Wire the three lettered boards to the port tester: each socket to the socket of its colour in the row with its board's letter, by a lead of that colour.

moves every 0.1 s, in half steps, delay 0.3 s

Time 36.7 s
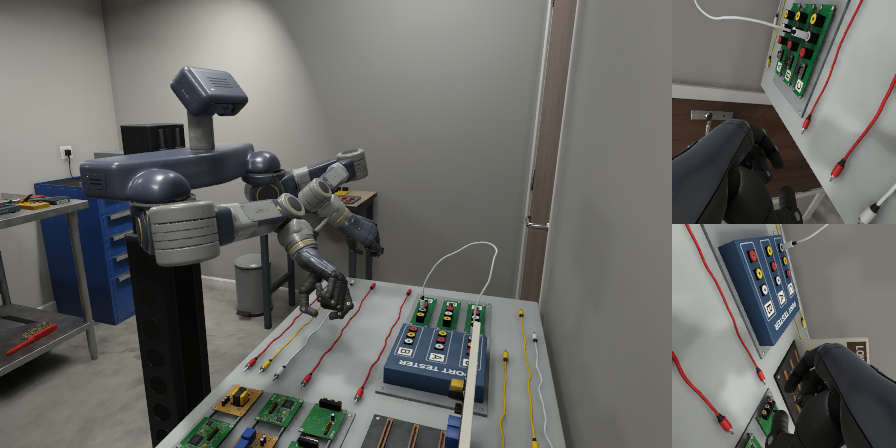C515 R493604445485581443597502477010t517529607i517565608m507543574r490540566l478539560e446549408 L522606548523581554410497543010t517471606i517435608m506457574r490460566l478461560e514549604

R403552509488508502500e580482565 L435550544509492495500e517478400
R421548511492506501500e582498568 L442546533505494496500e518496396
R443542512496504501500e575510567 L453540523504496499500e513510404
R461532510e555516553 L465530515e507516432
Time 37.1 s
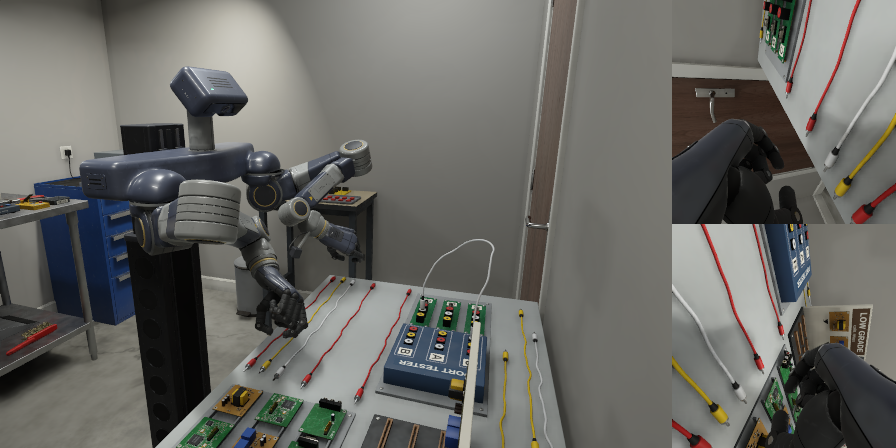C515 R470614445480574436595500470010t517529607i517565608m507543574r490540566l478539560e453543414 L510615559524574563407499536010t517471606i517435608m506457574r490460566l478461560e517542592

R476520509e534516537 L476520509e504514456
R487510507e517508517 L487512505e500508481
L494504502
R496500501498500501500
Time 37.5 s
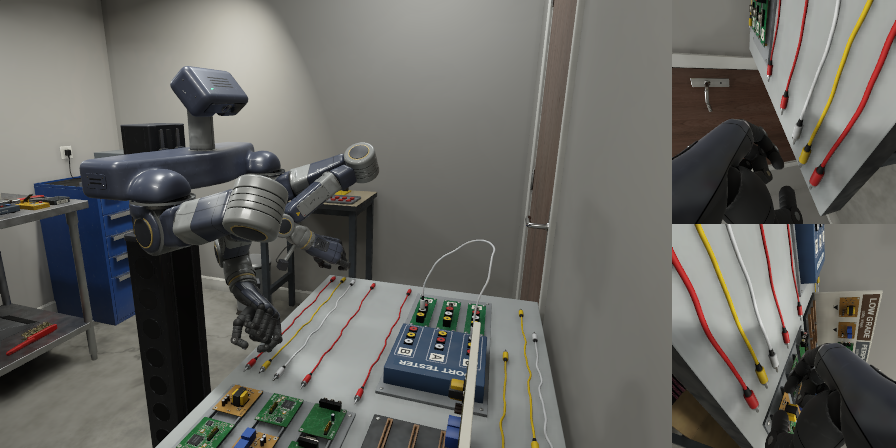C515 R459622447478572434595499468010t517529607i517565608m507543574r490540566l478539560e469544428 L501622564524572565406500535010t517471606i517435608m506457574r490460566l478461560e520543572

hold
hold
hold
hold
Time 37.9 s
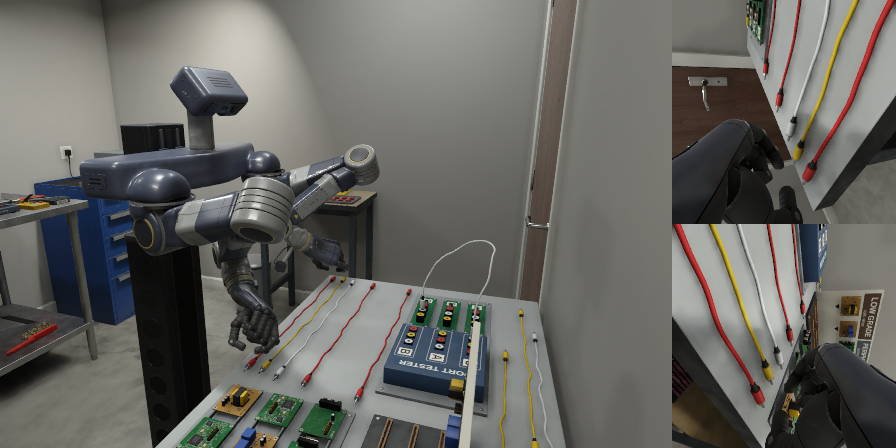C515 R458623447478571434595500468010t517529607i517565608m507543574r490540566l478539560e472546431 L500623564523572565406499534010t517471606i517435608m506457574r490460566l478461560e520544570

R498500501
R498502501 L497500499
hold
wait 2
R493514505502502499500e510502516 L491516505e499508475
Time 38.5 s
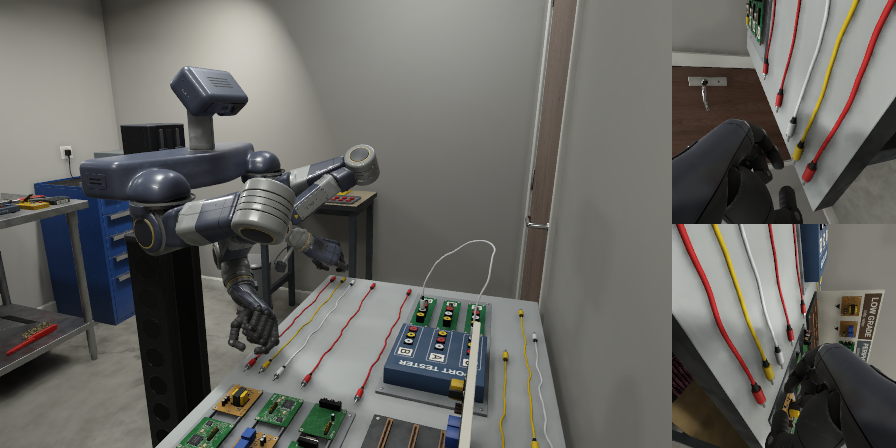C515 R458623447478571434595500468010t517529607i517565608m507543574r490540566l478539560e472546431 L500623564523572565406499534010t517471606i517435608m506457574r490460566l478461560e520544569

R490526508e522506532 L486528507499498498500e501516451
R493526505500502500500e522506531 L491526503e498512454
R494520502e514502521 L496520501e497504469
R492514503e513500519 L492514503e497502473
R491510505e511500519 L491508503e496504476
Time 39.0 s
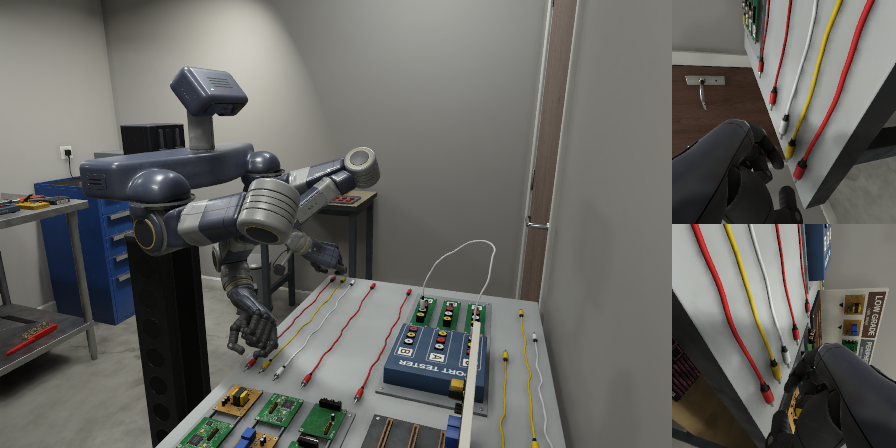C515 R457626448477572434594500467010t517529607i517565608m507543574r490540566l478539560e474547435 L498626565523572565406500534010t517471606i517435608m506457574r490460566l478461560e520546564

R491508505e509506514 L491508503e500508483
R491508503e508510506 L491510503i500501500
R494506500i500499500
hold
